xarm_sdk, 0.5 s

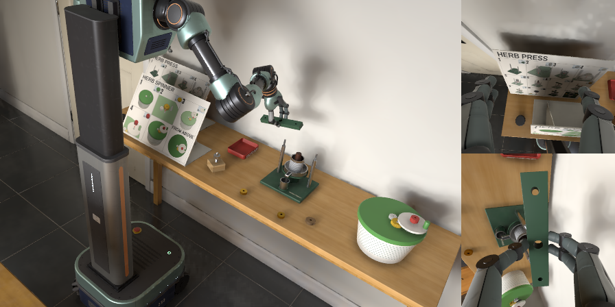R 436 -448 1052, 41 -24 -88, 91 6 40, 26, tips 0 -22 145, 12 22 146, -12 22 146. L 440 266 1161, 50 2 -87, 5 -100 0, 126, tips 0 75 145, 12 -74 147, -12 -74 147. Base. Camera -926 -1121 1862, 70 46 -55, 60 -79 10
right.set_servo_cartesian([435.6, -447.8, 1051.7, 155.4, 13.8, 87.2])
right.set_gripper_position(176)
right.move_thumb(0.0, -21.5, 145.3)
right.move_index(11.5, 21.6, 146.5)
right.move_middle(-11.5, 21.7, 146.3)
left.set_servo_cartesian([440.2, 265.6, 1160.9, 179.7, -29.9, 2.8])
left.set_gripper_position(850)
left.move_thumb(0.0, 75.1, 145.4)
left.move_index(11.5, -74.1, 146.5)
left.move_middle(-11.5, -74.1, 146.5)
base.move(0.0, 0.0, 0.0)

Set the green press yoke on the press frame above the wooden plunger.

right.set_servo_cartesian([436.5, -453.5, 1050.3, 155.5, 13.5, 87.3])
right.set_gripper_position(75)
right.move_thumb(0.0, 1.2, 135.5)
right.move_index(11.5, 3.3, 139.8)
right.move_middle(-11.5, 4.5, 139.9)
left.set_servo_cartesian([441.4, 258.8, 1162.0, 180.0, -29.8, 2.6])
base.move(0.6, -2.2, 0.0)
